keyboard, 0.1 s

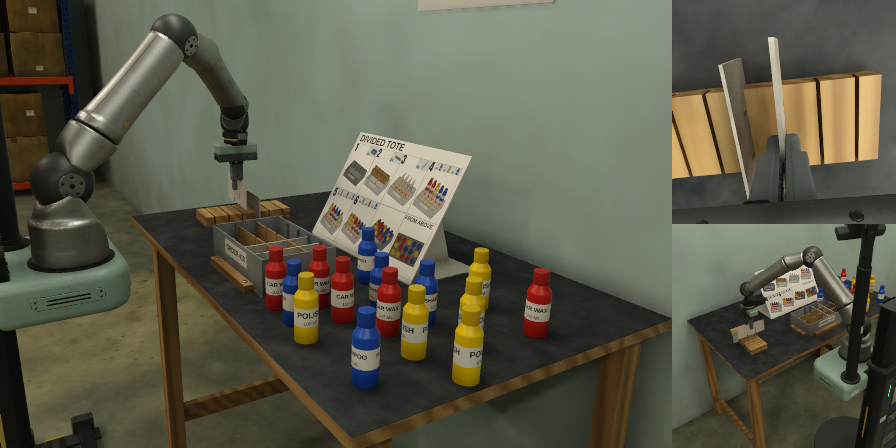R -275 378 1654, 0 100 1, -89 1 -45, 2. Base. Camera 482, 0 28 96, 100 -1 0

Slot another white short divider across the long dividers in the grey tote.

> d6 r10 s17 e3 x2
